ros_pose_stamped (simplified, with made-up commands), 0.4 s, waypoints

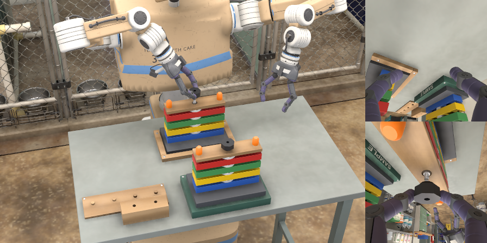R 317 1 1071, 21 52 -83, -93 38 0, 30, tips 0 -22 146, 0 25 146. L 346 275 995, 24 -33 -91, 82 58 0, 70, tips 0 44 146, 0 -43 147. Base. Camera 1748 -357 2168, -75 17 -64, 22 97 -1
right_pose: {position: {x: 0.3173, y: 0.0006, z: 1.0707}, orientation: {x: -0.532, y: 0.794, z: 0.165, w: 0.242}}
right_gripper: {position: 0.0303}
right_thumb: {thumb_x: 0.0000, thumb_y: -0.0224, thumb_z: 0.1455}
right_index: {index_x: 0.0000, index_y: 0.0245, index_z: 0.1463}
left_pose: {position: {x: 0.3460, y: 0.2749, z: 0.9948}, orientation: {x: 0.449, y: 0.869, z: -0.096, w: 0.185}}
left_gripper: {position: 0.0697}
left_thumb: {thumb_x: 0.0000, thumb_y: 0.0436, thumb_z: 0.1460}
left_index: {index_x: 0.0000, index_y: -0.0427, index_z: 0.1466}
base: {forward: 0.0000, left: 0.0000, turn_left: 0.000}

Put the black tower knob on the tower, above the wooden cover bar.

right_pose: {position: {x: 0.3187, y: -0.0003, z: 1.0624}, orientation: {x: -0.536, y: 0.791, z: 0.164, w: 0.244}}
right_gripper: {position: 0.0154}
right_thumb: {thumb_x: 0.0000, thumb_y: 0.0004, thumb_z: 0.1364}
right_index: {index_x: 0.0000, index_y: -0.0114, index_z: 0.1293}
left_pose: {position: {x: 0.3459, y: 0.2750, z: 0.9948}, orientation: {x: 0.449, y: 0.869, z: -0.096, w: 0.185}}
left_gripper: {position: 0.0695}
left_thumb: {thumb_x: 0.0000, thumb_y: 0.0431, thumb_z: 0.1466}
left_index: {index_x: 0.0000, index_y: -0.0425, index_z: 0.1471}
base: {forward: 0.0003, left: 0.0002, turn_left: 0.000}
